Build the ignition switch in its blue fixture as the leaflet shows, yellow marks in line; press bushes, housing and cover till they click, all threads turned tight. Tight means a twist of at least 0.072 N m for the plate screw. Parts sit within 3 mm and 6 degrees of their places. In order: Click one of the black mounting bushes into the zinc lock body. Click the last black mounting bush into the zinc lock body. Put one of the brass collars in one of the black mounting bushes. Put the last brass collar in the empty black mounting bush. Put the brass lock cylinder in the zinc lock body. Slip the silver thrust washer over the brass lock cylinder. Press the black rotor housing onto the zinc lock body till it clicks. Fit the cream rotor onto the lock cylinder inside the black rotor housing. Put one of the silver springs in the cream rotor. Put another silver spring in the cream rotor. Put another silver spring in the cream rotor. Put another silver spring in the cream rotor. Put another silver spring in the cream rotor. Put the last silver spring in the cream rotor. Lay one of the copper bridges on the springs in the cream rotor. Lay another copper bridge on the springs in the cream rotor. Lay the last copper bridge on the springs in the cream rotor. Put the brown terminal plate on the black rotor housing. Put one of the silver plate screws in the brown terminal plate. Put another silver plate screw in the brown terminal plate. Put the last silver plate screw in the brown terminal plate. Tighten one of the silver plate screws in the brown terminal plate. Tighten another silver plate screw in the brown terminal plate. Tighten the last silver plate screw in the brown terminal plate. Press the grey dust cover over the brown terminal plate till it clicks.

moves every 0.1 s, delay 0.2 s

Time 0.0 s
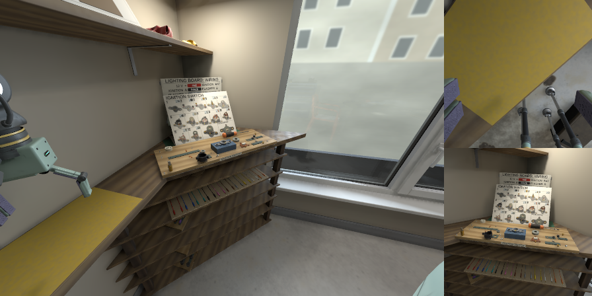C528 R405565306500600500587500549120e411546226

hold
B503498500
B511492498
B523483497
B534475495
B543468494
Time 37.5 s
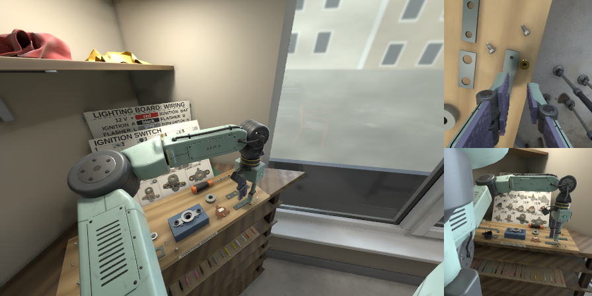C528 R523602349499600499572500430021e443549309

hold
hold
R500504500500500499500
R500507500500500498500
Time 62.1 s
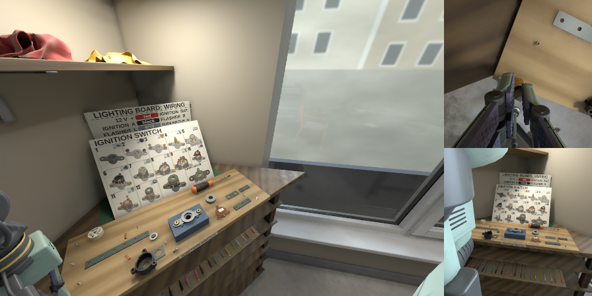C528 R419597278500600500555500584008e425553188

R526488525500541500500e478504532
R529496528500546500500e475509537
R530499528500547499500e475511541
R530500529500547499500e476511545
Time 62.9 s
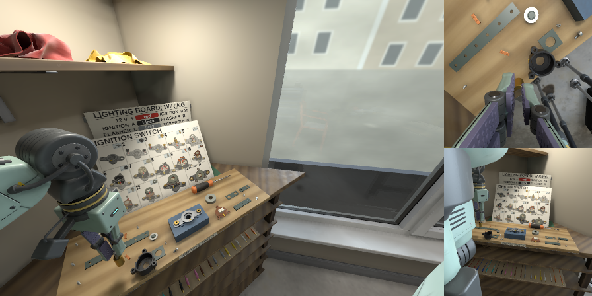C528 R440588298500600500598500481008e410554215

R529500529500548499500e490508550
R530500528500547499500e498497545
R530500528501547500500e501497545
R530500529501548500500e501504550
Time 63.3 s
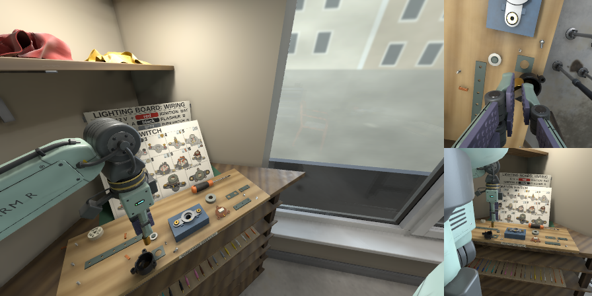C528 R454588311500600499559499419008e406553239

R530501529500548499500e505502549
R529501528500546500500e509496543
R528501526501544500500e510500541
R523502521501536499500e507507535
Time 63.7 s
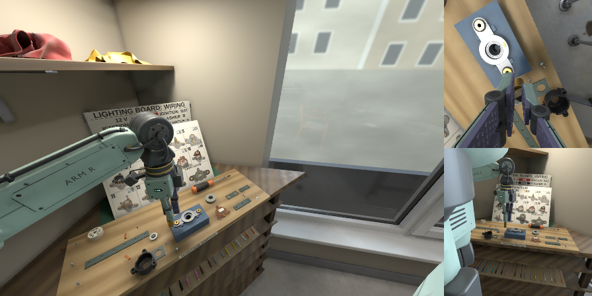C528 R464588321500600499504499400008e407553255

R516504515501526499500e505509526
R508502508501514500500
hold
hold
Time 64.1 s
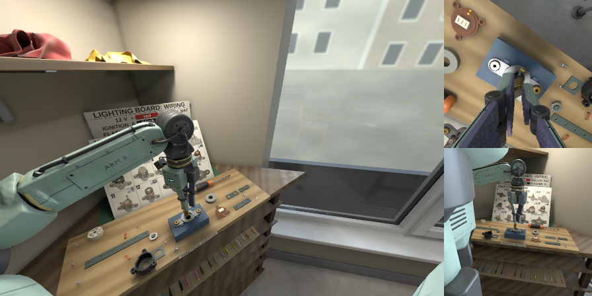C528 R473589329500600500459500409008e410555269

hold
R500501500
R501502500500499500500
R501503500
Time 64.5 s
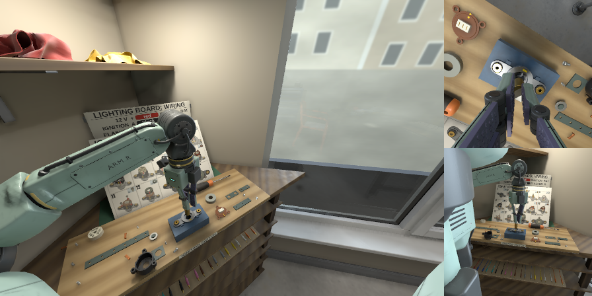C528 R473589330500600500457500410008e411555270

R500504500500499500500
R500504501
R500503500
R500503500
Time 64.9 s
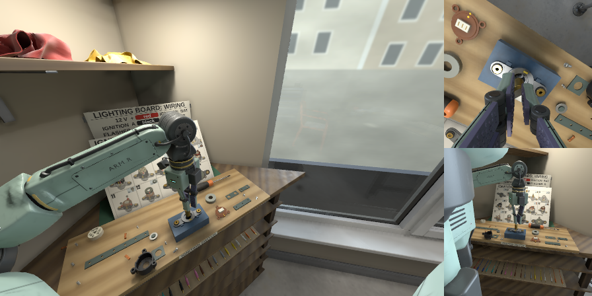C528 R473591330500600500458500409008e410556271

R500505500
R500506500
R500506500
R500506500
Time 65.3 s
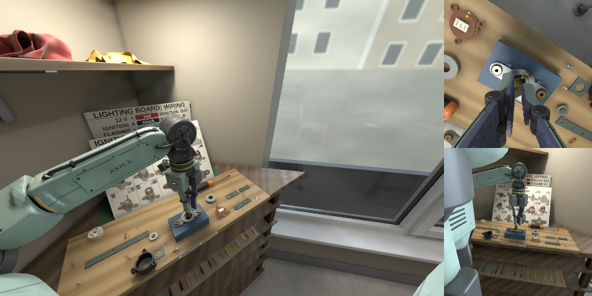C528 R473593330500600500459500409008e410557271

R500500500
hold
hold
hold
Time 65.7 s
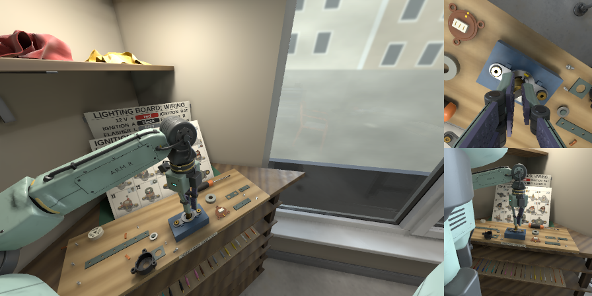C528 R473593330500600500459500409008e410557271

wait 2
R499496500
R499492500
R500491500
R501493500
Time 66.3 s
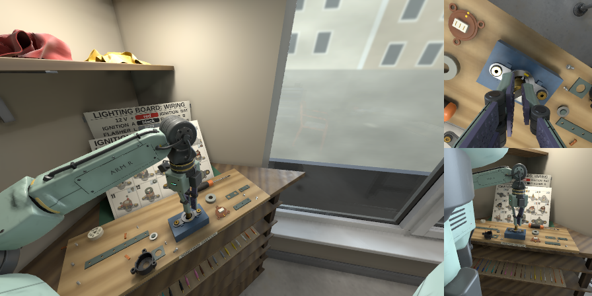C528 R473593330500600500459500409008e410557271

R501495500
R500497500
hold
hold
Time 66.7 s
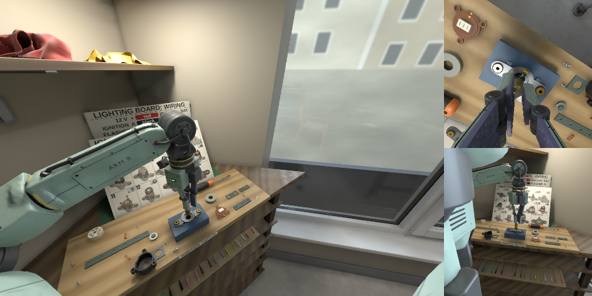C528 R473590330500600500459500409008e411556271

hold
R500501500500499500500
R499502499500497500500
R499504499500497500500
R500504500500498500500
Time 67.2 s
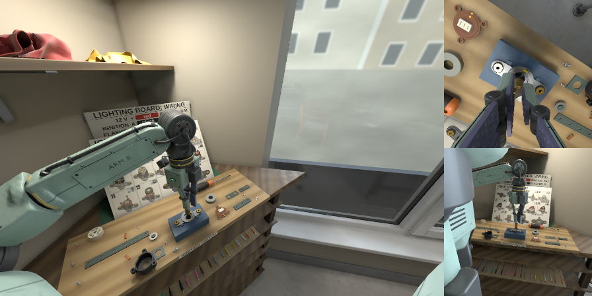C528 R473589330500600500459500409008e411556271

R500504500500499500500
R500503500
R500504500
R500505500
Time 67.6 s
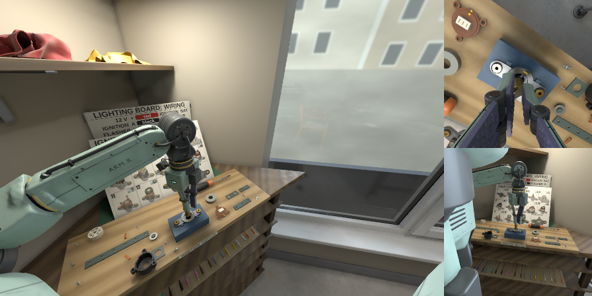C528 R473591330500600500462500408008e410556271

R500505500
R500505500e499500498
R500506500e499500498
R500506500
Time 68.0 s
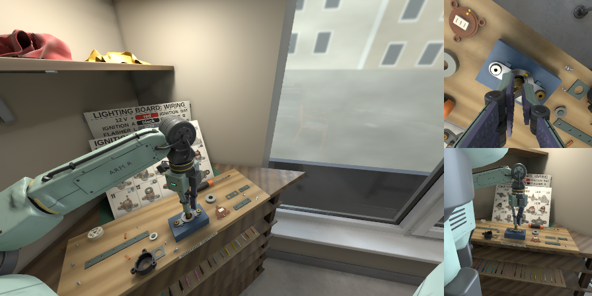C528 R473593330500600500462500408008e410557271

R500506500
R500500500
hold
hold
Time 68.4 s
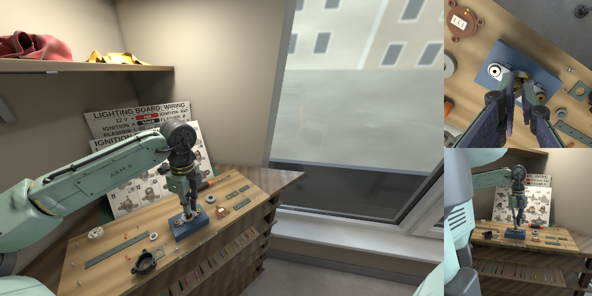C528 R473595330500600500462500408008e410558270

hold
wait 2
R500495500
R500490500
R500488500
